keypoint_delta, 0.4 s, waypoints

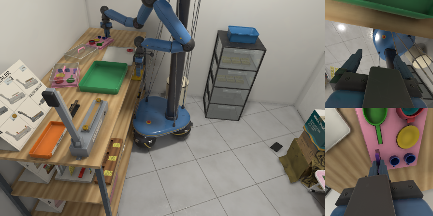R -464 826 1982, 0 100 0, -94 0 35, 9. L -120 838 1400, 0 100 0, 10 0 100, 94. Base. Camera 890, 4 65 76, 100 -6 0

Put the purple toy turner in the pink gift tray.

R500524500496500502504500499 L500500500 B500500500
